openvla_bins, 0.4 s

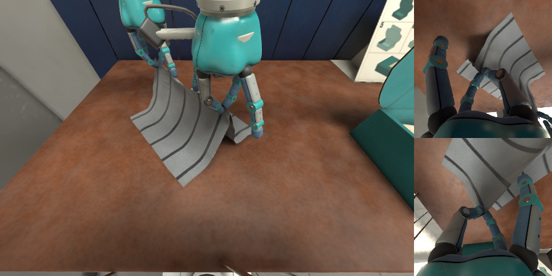R 26 -56 240, 5 58 81, 78 -53 33, 0, tips 0 -5 123, 76 0 122, 0 7 123, -75 0 122. L -123 -192 348, 4 59 80, 77 -53 35, 0, tips 0 5 123, 76 0 122, 0 -7 123, -75 0 122. Base. Head 0 52. Camera 285, 0 -62 -79

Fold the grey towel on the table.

153 99 121 134 125 113 0 128 128 128 128 128 128 128 128 128 128 128 128 143 106 116 134 125 112 0 128 128 128 128 128 128 128 128 128 128 128 128 128 128 128 128 128
